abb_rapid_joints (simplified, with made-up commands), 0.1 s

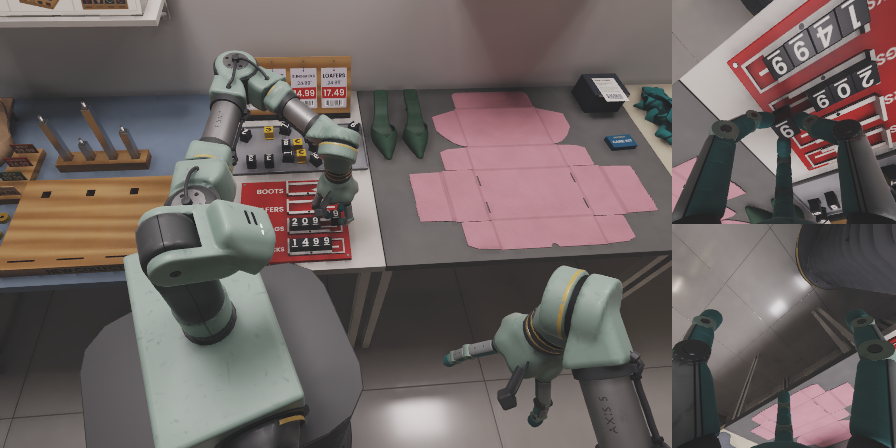R joints 106 41 -76 114 -120 136 116, 412 -185 255, 0 0 -100, 0 100 0, 142, tips 0 -82 147, 71 41 147, -71 41 147. L joints 98 69 -102 135 -123 101 -164, 347 303 67, 2 -1 -100, -94 33 -2, 27, tips 0 22 146, 18 -10 147, -19 -11 146. Torso joints 312. Base. Camera 76 -242 915, 25 50 -83, 92 -39 4
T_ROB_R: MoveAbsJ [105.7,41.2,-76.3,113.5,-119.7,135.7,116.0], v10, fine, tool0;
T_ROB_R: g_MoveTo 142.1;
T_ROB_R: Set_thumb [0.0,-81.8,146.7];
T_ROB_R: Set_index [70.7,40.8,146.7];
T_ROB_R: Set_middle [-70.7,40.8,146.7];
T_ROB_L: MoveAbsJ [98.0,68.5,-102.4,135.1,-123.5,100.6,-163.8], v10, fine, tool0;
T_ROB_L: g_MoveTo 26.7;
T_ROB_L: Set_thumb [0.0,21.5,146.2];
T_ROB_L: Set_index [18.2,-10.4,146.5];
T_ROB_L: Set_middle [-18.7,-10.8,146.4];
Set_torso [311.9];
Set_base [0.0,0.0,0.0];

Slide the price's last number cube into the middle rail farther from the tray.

T_ROB_L: MoveAbsJ [95.3,67.7,-103.8,134.3,-125.5,98.3,-163.8], v150, fine, tool0;
T_ROB_L: g_MoveTo 12.0;
T_ROB_L: Set_thumb [0.0,15.2,143.4];
T_ROB_L: Set_index [10.3,-6.1,143.2];
T_ROB_L: Set_middle [-10.2,-6.6,142.3];
Set_base [-0.1,0.2,0.0];
